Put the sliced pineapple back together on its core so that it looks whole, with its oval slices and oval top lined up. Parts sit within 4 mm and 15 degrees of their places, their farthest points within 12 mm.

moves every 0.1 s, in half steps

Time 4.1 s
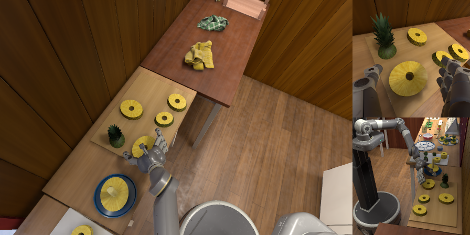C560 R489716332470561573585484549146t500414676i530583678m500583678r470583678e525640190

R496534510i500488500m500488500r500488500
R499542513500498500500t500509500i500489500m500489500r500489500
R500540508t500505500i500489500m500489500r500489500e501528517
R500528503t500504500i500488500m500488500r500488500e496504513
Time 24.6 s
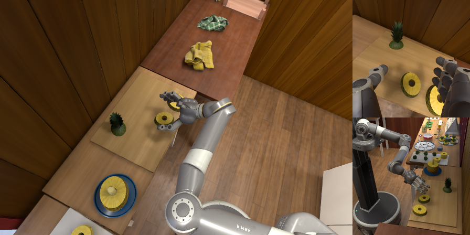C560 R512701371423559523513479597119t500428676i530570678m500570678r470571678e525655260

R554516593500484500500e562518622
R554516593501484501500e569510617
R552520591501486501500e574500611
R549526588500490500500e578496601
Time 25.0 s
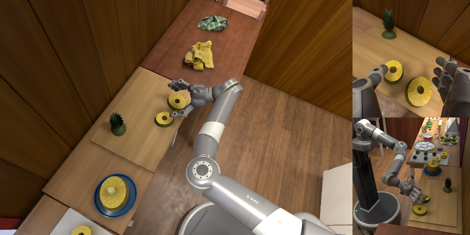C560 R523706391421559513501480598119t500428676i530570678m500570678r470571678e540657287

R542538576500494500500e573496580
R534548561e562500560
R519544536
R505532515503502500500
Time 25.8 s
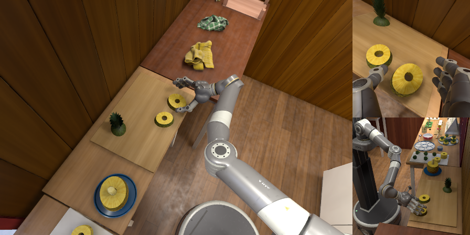C560 R530716402420559512499479598119t500428676i530570678m500570678r470571678e555657302

R494516500500500500500t500503500i500496500m500497500r500497500
R489530500t500511500i500488500m500489500r500489500
R490536502r500489500
R493534502t500509500i500488500m500489500r500489500
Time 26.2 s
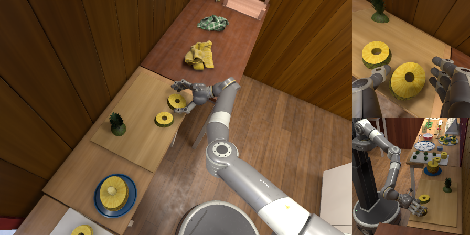C560 R528723403420559511499480598101t500436676i530560678m500561678r470561678e556658302

R496524499t500506500i500488500m500489500r500489500e507514501
R499512499t500505500i500488500m500489500r500489500
R501506499t500506500i500488500m500489500r500489500
Rt500508500i500489500m500488500r500501500
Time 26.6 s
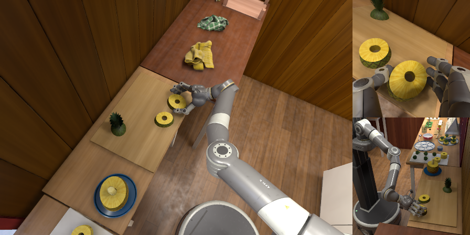C560 R527725402420559512499479598084t500441676i530546678m500548678r470552678e557660302

R500502497t500497500i500495500m500495500
Ri500496500m500495500
R499500499t500503500m500499500r500496500
Rt500514499i500494499m500495499r500491499
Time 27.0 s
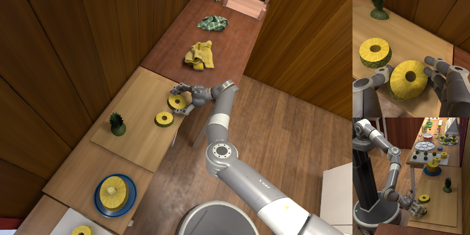C560 R527726402420559512499479598078t500441676i530541678m500542678r470554678e557660302

R500498497t500523498i500491498m500491498r500487499
Rt500523498i500491498m500490498r500487499
Rt500522497i500490498m500490498r500481498
Rt500521497i500492499m500491499r500475498
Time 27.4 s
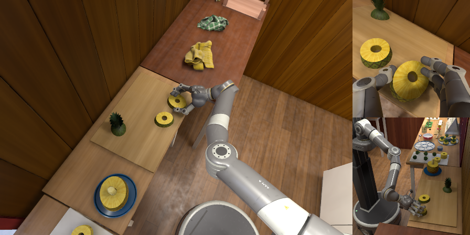C560 R527726402420559512499479598060t500451676i530530676m500534676r470556678e557660302

Ri500493499m500492499r500473497
R500498500t500520497i500495500m500492499r500472497
R500484500
R499466499t500519497m500495500r500474497
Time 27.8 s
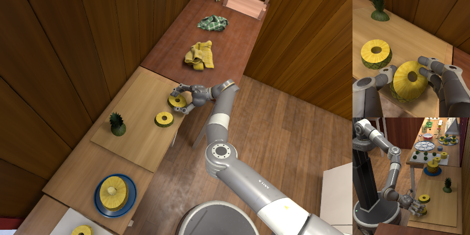C560 R527723402420559512499479598055t500451676i530524676m500529676r470554678e556659302

R494444489t500517497i500500501m500498500r500478498
R489432474500502500500t500516498i500502501m500499501r500481499e458490469
R475436450500508500500t500514498e435498441
R463450428500512500500t500513498i500502500m500500501r500480498e420500416
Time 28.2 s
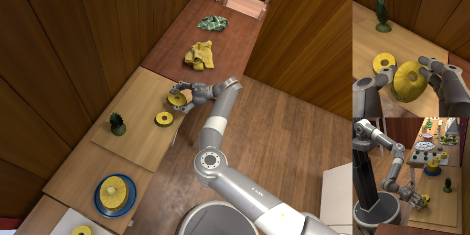C560 R524710394421559516504479598055t500452676i530525677m500530677r470555679e546657294

R454462414499514501500t500511499i500502500r500480498e418498397
R454468409499516501500m500501500e423496389
R453472406500516500500t500510499e428488383
R453472406499516499500i500501500r500478498e437482380
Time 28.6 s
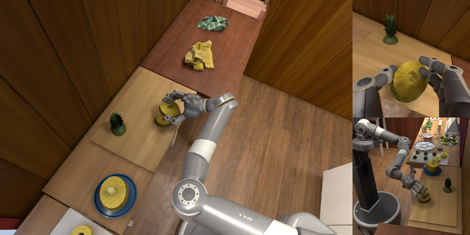C560 R514703374423559526516479596055t500451676i530527677m500530677r470555679e529656270

R451472406497518500500t500511499r500476497e445474374
R453472406499518501500e455468372
R453472406500516500500t500513498i500499500e465462370
R453472406499516499500e474458365
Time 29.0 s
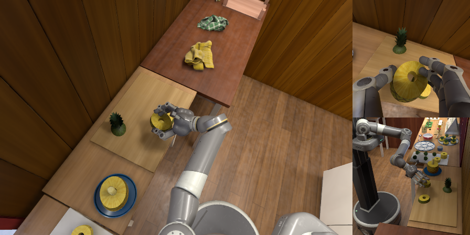C560 R504697354427559536529479593056t500451676i530527677m500530677r470554678e519649241

R453472406499518499500t500514498m500501500e486452362
R453472406500518500500e498450363
R452470407500518500500r500478498e510444362
R454472409499516499500e521446367
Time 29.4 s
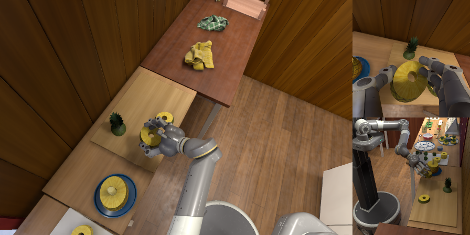C560 R493691333433559545542480588056t500451676i530527677m500530677r470554678e518638210

R457472414500512500500
R461474424500510500500
R472482445
R483488465
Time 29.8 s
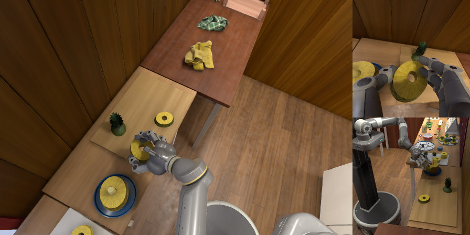C560 R486686319436559549547480586056t500451676i530527677m500530677r470554678e524628189

R494496486
R497498497
hold
hold
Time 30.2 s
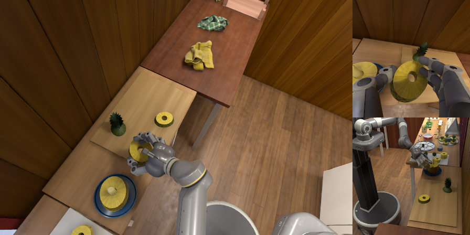C560 R486686318436559549547480586056t500451676i530527677m500530677r470554678e525627187

R492500488
R482500472500502500500
R468498452501506501500
R456500435504508501500
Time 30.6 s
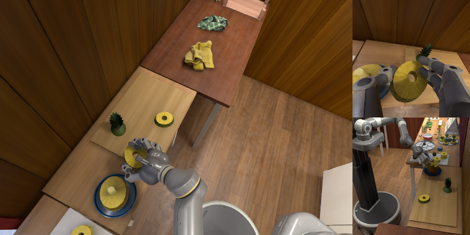C560 R480686310437558551550479584056t500451676i530527677m500530677r470554678e529625180

R449502423506510503500
R445502417506512503500
R444500416506512503500
R445502417504510501500
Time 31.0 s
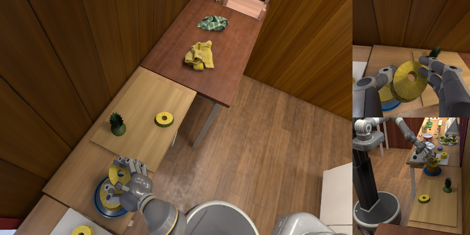C560 R468687292441555559557477579056t500451676i530527677m500530677r470554678e540620165

R453502430504508501500
R464504448
R477510468
R489518485
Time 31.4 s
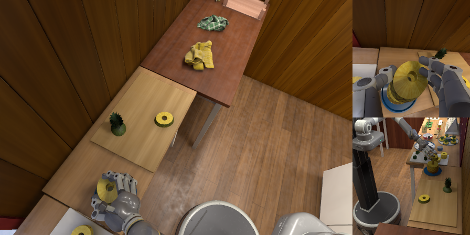C560 R461689282442554561559476577056t500451676i530527677m500530677r470554678e546615159

R498520496
R499516499
R500514500
R501518501
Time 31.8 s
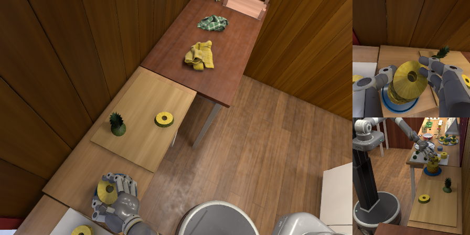C560 R461693282442554561559476577056t500451676i530527677m500530677r470554678e546619159

R501526501
R501536501
R501546501
R501548499
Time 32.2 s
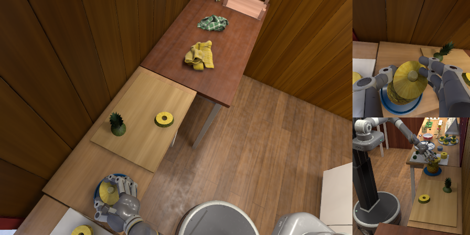C560 R461702282442554561559476577056t500451676i530527677m500530677r470554678e546627159

R501536499
R501522499e504528501
R500510500e503516500
Re500502500
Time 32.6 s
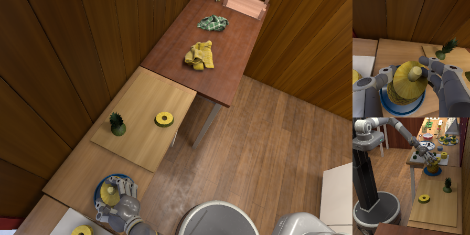C560 R461706282442554561559476577056t500451676i530527677m500530677r470554678e547634159

hold
hold
Rt500510499r500483499
R501496501t500503500r500494500
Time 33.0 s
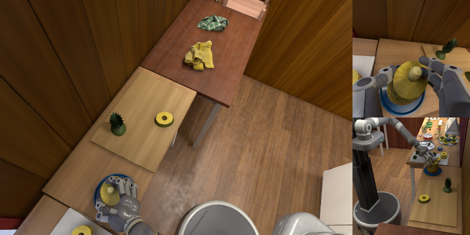C560 R461706282442554561559476577056t500451676i530527677m500530677r470555679e547634159

Rt500499500i500501500r500501500
R500498500t500498500i500502500m500502500r500502500
Rt500497500i500504500m500504500r500503500
R501498499t500496500i500505500m500505500r500503500
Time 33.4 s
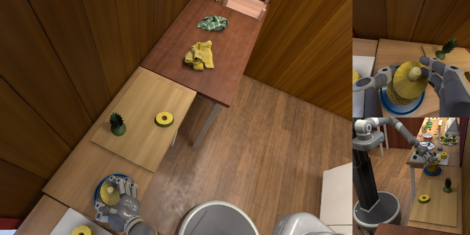C560 R461705282442554561559476577061t500448676i530529677m500532677r470558679e547633159

R501484499t500487500i500522501m500521501r500512500
R500464500t500481500i500534502m500530502r500519500
R500438500t500482500i500531501m500530501r500517499
R502418504t500491500i500521500m500519500r500509499
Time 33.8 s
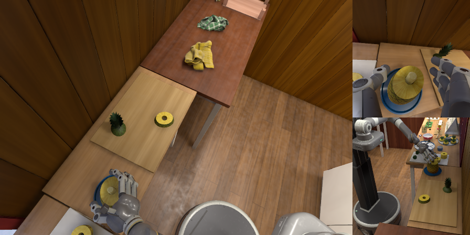C560 R461695282442554561559476577108t500431676i530561679m500562679r470576679e547626159

R506420514500504500500i500510499m500509499r500500499
R515434528500508500500r500496500
R525464547497512500500r500494500
R534492566497516500500r500494500
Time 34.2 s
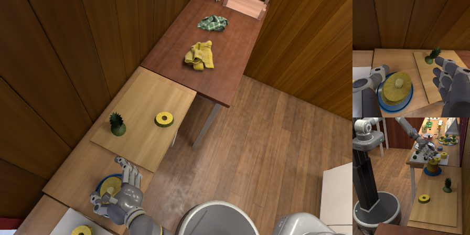C560 R465684290446554564564477573114t500430676i530568678m500568678r470572678e544611162

R540516580499520499500
R543530586499524499500
R546536589497526500500
R549536588497526500500
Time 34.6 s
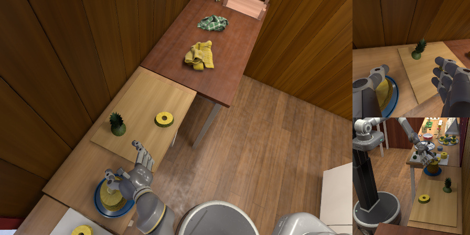C560 R475691309459556572576478561114t500430676i530568678m500568678r470569678e535613172

R548534587499524499500
R546536589499524499500e456502568
R548536590497524500500
R548536590497524500500
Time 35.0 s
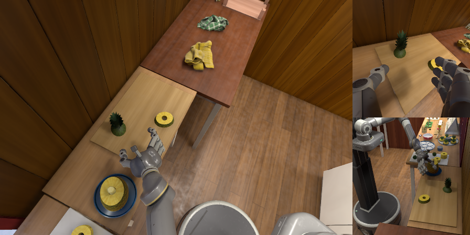C560 R486699329473557577586479546115t500430676i530568678m500568678r470569678e525615187

R546534589497524500500
R546534589496526499500
R546534589497526497500
R546534589497524500500
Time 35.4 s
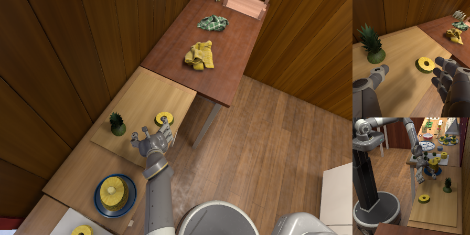C560 R497707349489559580593479529115t500430676i530568678m500568678r470569678e517613208

R546534589497522500500
R548534587497520500500
R545532584499516499500
R540530575500510500500
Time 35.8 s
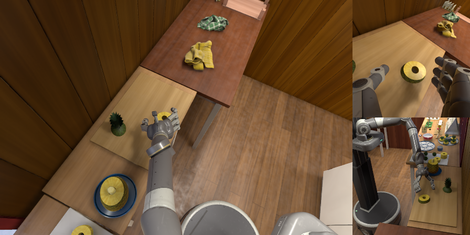C560 R507714368500560580596479516115t500430676i530568678m500568678r470569678e515614231

R529522554
R518512533
R511504515
hold
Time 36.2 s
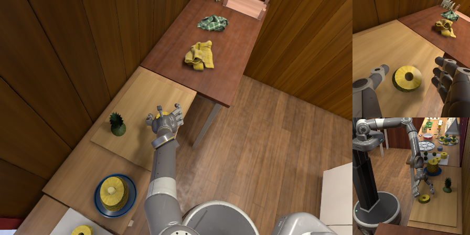C560 R511717375500560580597479515115t500430676i530568678m500568678r470569678e515619238

hold
R499500499
R500504500t500503499i500495500m500496500r500496500
R500516506t500511499i500488500m500488500r500488500
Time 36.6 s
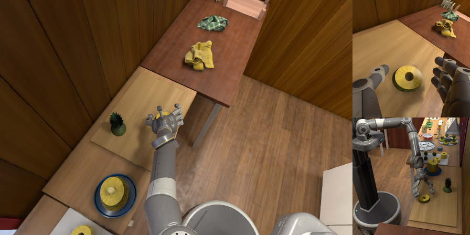C560 R511717375500560580597479515111t500431676i530565678m500566678r470567678e515620238

R500528508i500488500m500488500r500488500
R500536508t500509500i500488500m500488500r500488500
R500534506t500506500i500488500m500488500r500488500
R500524503t500505500i500488500m500488500r500488500
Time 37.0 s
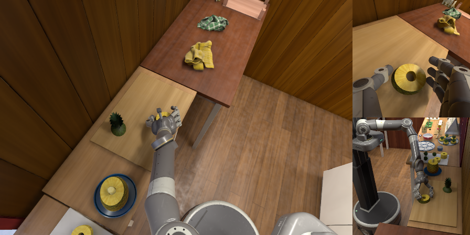C560 R511724376501560580597479515086t500441676i530550678m500551678r470552678e515626240

R501512501t500506500i500488500m500488500r500488500
R499506501t500508500i500495500m500495500r500502500
Rt500497500i500495500m500495500
Rt500503500i500499500m500499500r500497500
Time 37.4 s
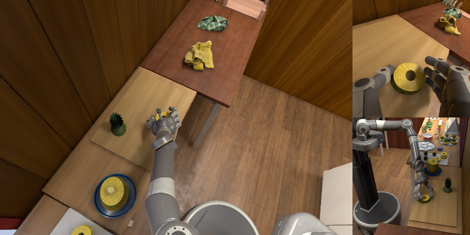C560 R510726377500560580597479515075t500444676i530542678m500542678r470552678e515628240

R500502500t500510499i500495499m500494499r500489499
R499500499t500521498i500491498m500491498r500486499
Rt500523498i500490499m500490499r500486499
Rt500523497i500490499m500491499r500481498
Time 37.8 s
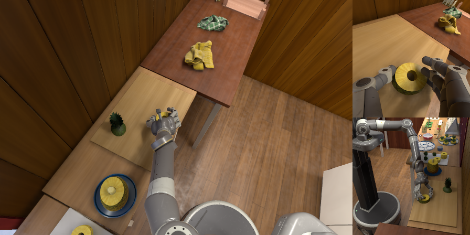C560 R510726376501560580597479515061t500450676i530533677m500534677r470553678e515628240

Rt500521497i500492499m500492499r500476497
R499500501t500521497i500494499m500491499r500474497
Rr500473497
Ri500497500
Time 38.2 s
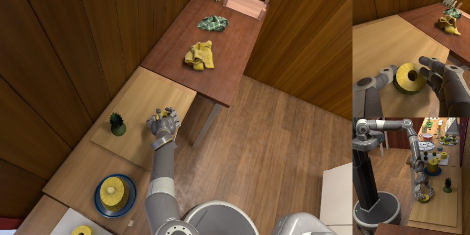C560 R510725377501560580597479515056t500452676i530526676m500532677r470552678e515628240

R500498500
R501486499t500518497i500500501m500495499
R500466497t500517497r500476497
R495442490500494500500t500516498m500499500r500480498
